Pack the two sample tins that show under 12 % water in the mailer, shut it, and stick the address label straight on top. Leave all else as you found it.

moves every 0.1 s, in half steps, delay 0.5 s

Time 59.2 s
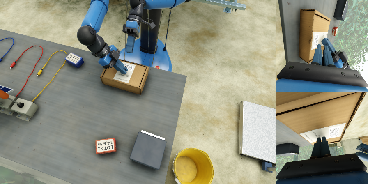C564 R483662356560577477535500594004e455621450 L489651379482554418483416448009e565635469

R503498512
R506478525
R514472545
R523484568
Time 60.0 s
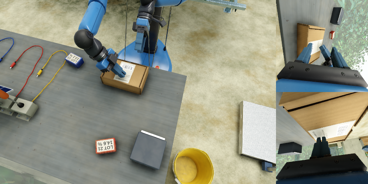C564 R482661353560577477535500594004e454618445 L500646375482554418483416448060e570635473

R500530500
hold
hold
hold
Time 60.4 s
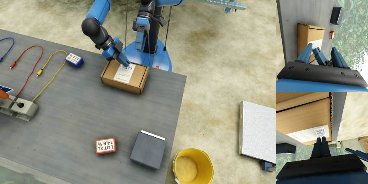C564 R487662368560577477535501594004e456626459 L500646376482554418483416449060e570635473

hold
hold
R500496500
R498472500502500500524
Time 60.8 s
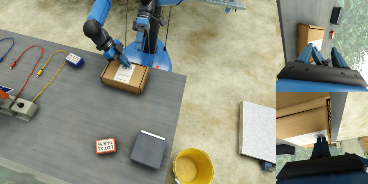C564 R487665368560576476535501594003e456627461 L500646376482554418483416449060e570635473

R490450499
R479442506500500496540
R459434515498498496540
R440428521498498496540
R430432524500500500540
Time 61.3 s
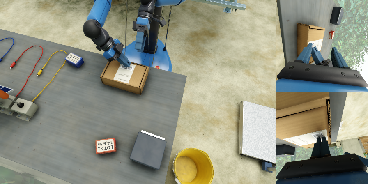C564 R487664368560577477535500594004e457627461 L500646376482554418483416449060e570635473

R428440526502500504527
R442454521504500504500
R459468515
R479482508500500502500
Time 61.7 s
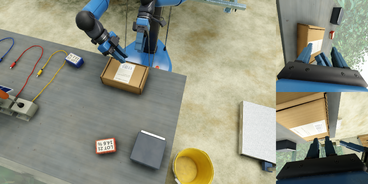C564 R480650370562575477534501594036e453626460 L500646375482554418483416449060e570635473

hold
hold
hold
hold
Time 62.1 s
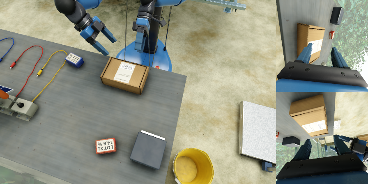C564 R467638375561576477535500594070e448625459 L500646375482554418483416449060e570635473

hold
hold
hold
hold
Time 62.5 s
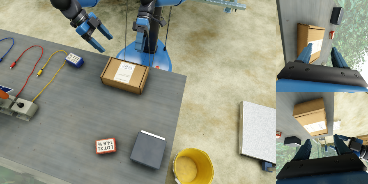C564 R465637376560577477535501594070e448625459 L500646375482554418483416449060e570635473

hold
hold
hold
hold
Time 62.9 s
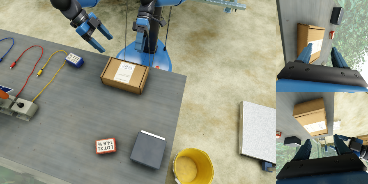C564 R465637376560577477535501594070e448625459 L500646375482554418483416449060e570635473

hold
